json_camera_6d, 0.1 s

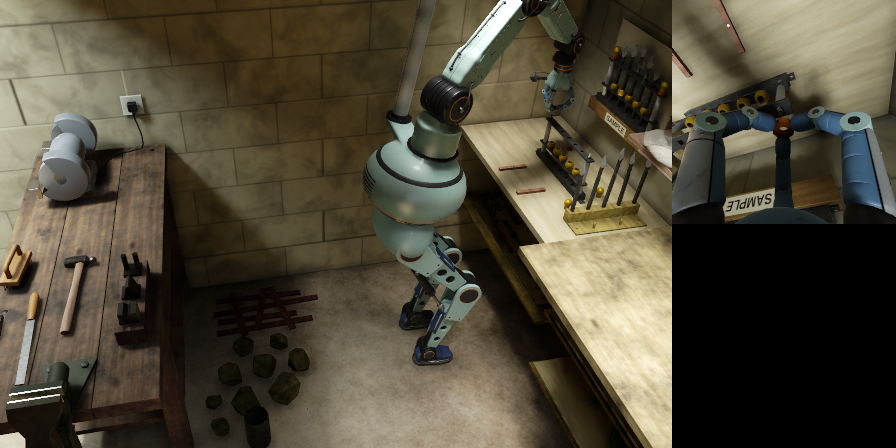R 778 -412 2249, 0 78 63, 63 -49 60, 19, tips 0 -18 131, 15 8 132, -16 8 131. Base. Camera 1963, 0 -79 -62
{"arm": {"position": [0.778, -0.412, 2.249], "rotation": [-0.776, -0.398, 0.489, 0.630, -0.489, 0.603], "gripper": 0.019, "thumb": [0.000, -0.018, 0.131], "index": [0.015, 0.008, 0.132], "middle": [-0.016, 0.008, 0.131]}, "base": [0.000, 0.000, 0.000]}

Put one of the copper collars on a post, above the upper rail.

{"arm": {"position": [0.777, -0.405, 2.250], "rotation": [-0.781, -0.391, 0.487, 0.624, -0.488, 0.610], "gripper": 0.005, "thumb": [0.000, -0.016, 0.130], "index": [0.010, 0.006, 0.129], "middle": [-0.012, 0.006, 0.129]}, "base": [0.000, 0.000, 0.000]}
